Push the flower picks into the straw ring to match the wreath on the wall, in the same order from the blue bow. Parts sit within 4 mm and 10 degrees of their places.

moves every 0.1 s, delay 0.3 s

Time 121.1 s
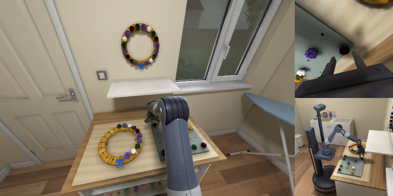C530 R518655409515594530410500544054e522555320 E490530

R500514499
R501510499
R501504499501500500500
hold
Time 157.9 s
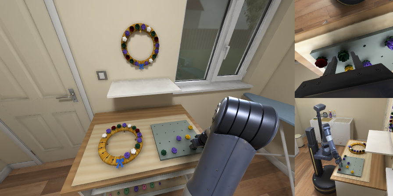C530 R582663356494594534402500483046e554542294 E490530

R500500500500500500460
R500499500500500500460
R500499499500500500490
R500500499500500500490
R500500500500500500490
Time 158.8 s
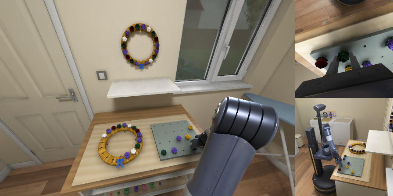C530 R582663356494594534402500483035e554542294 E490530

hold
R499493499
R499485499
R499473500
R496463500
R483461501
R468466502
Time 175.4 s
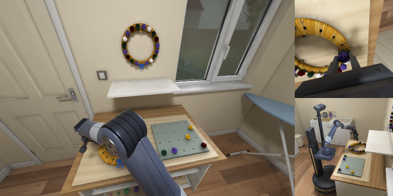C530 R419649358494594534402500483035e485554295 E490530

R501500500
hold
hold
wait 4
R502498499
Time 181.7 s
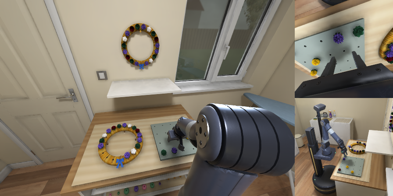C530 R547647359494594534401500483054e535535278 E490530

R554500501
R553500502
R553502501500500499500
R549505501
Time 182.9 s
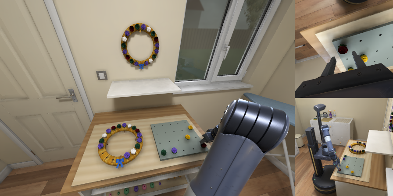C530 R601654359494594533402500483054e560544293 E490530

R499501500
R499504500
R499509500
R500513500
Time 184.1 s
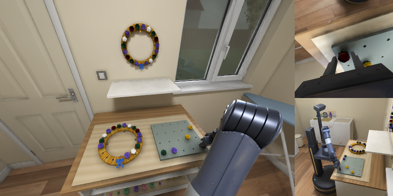C530 R601663359494594533401500483046e563547297 E490530

R500499500500500500460
hold
hold
hold
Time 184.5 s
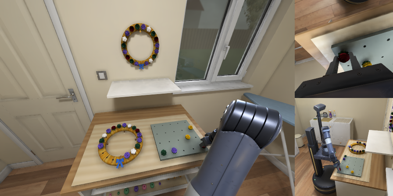C530 R601663359494594533401500483035e563547297 E490530

hold
hold
R499500499
R498501499
R499500500
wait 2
R499493500
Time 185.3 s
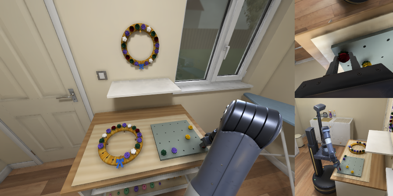C530 R600663359494594533401500483035e563547297 E490530

R499484499
R499470499
R495460499
R480459499
R464467497
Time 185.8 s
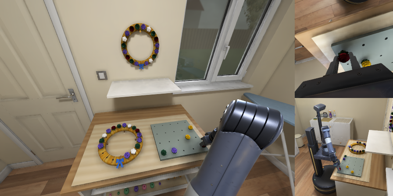C530 R600660359494594533401500483035e562546296 E490530

R452481496
R447493495
R443498496
R443499495
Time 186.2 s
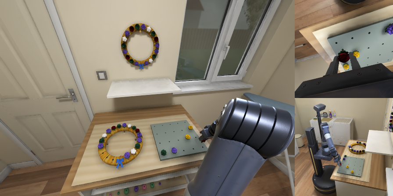C530 R592644359494594533401500483035e551539287 E490530

R443500495
R445500496
R445500496
R444500495
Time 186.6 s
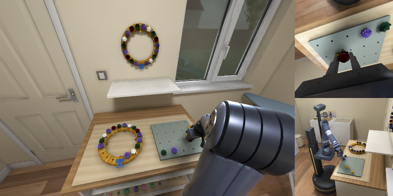C530 R571642358495594533401500483035e539536278 E490530

R445500495
R444500496
R445500497
R444500496
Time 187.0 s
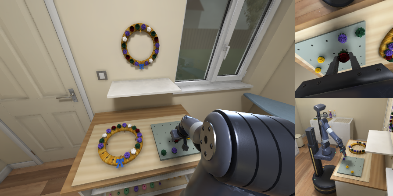C530 R544642356495594534401500483035e533534271 E490530

R444500496
R445500496
R444500496
R443499497
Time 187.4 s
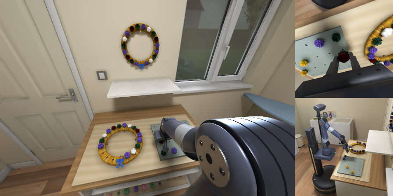C530 R520642354495594534401500483035e531534269 E490530

R444500497
R444500497
R445500497
R444500497
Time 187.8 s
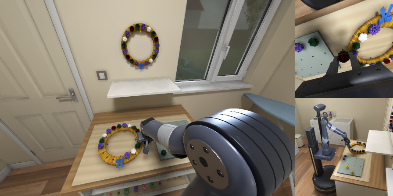C530 R496642353494594534401500483035e528535272 E490530

R443500497
R444499496
R444499496
R444500496
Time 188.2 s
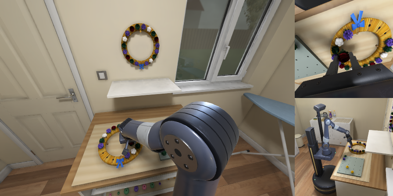C530 R471642351494594534401500483035e519536279 E490530

R446501496
R448502496500500500500
R455508497
R467514498
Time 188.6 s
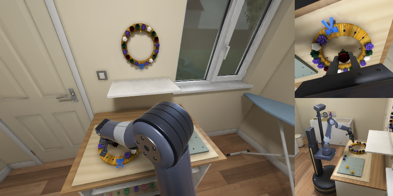C530 R446642350494594534401500483035e505541285 E490530

R483515499
R494512499
R499507499
hold
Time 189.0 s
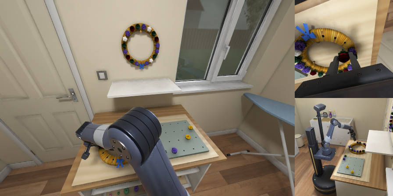C530 R427646348495594534401500483035e492547289 E490530

hold
hold
hold
hold
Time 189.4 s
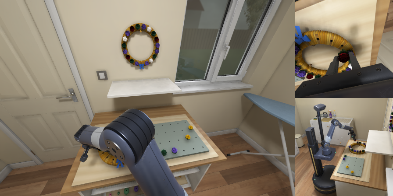C530 R425650348494594534401500483035e489549290 E490530

R502498500
hold
R502499500
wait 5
R500506501
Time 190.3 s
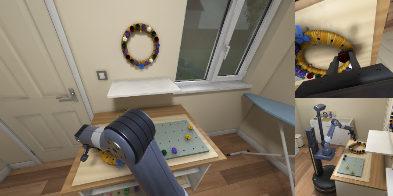C530 R426649348494594534401500483035e490549290 E490530

R500512502
R500514501
R501513500
R501512500
R501513500
R501515500
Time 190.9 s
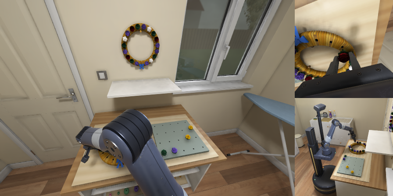C530 R425654349494594534401500483035e488550291 E490530

R501519499
R501520500
R501518500
R501514499
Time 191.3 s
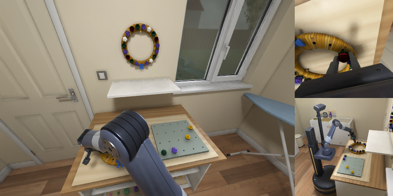C530 R425658349494594534401500483035e486552293 E490530

hold
hold
R501504500
R501499500498500500512
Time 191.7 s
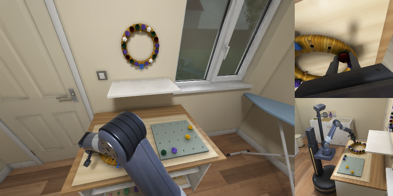C530 R425662349494593535401500483035e484553293 E490530

R501498499
hold
R501498500
R501497500
R501492500
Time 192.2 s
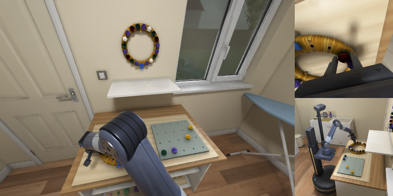C530 R425661349494594534401500483046e485553293 E490530

R502485500
R507474500500499500500
R515467499500498500500
R531473499500497500500
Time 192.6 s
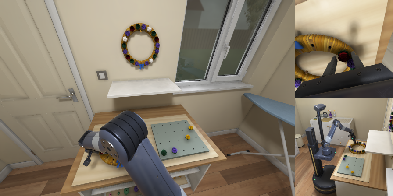C530 R425660349494594533401500483047e485553293 E490530

R547484499500496500507
R554493499500496500500
R555498499500496500500
R555500499500496500500
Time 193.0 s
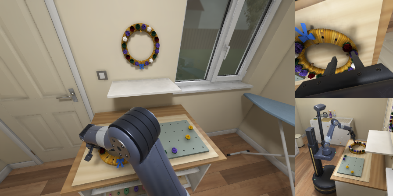C530 R432649349493594533402500480047e495546289 E490530

R554500498500496500500
R555500498500496499500
R555500499500497499500
R555500499500497500500
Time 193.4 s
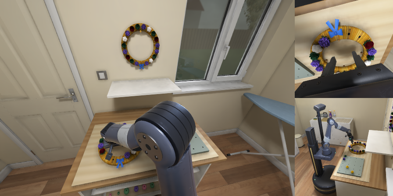C530 R455647348490594533403499474054e510539284 E490530

R555500499500496500500
R555499499500496499500
R554499499500496499500
R555500499500496500500
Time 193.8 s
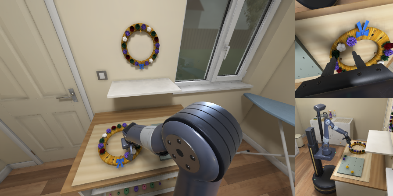C530 R479647347489594532405499469054e522536277 E490530

R555500499500496500500
R553501499500496499500
R551504500500496499500
R544511500500496499500
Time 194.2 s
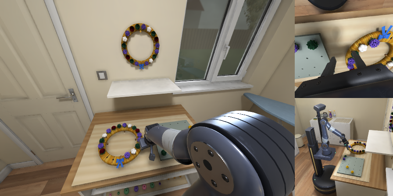C530 R502647347487594531407499463054e530534269 E490530

R531517500
R517516500500499499500
R507513500
R502507500
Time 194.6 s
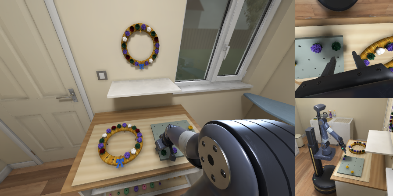C530 R524649346485594531410499457054e532534268 E490530

hold
hold
hold
hold
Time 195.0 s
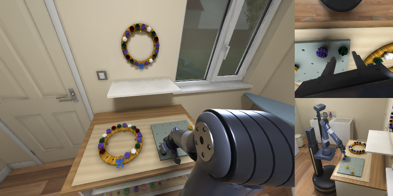C530 R528655346485594530410500456054e533535274 E490530

R500500501
hold
hold
R500500500
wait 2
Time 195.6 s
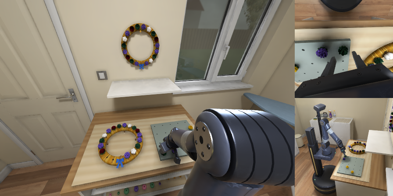C530 R528655346485594530410500457054e533535274 E490530

R499505502
R499510504
R499514503
R500515501500500500492
R500513499
R500510499
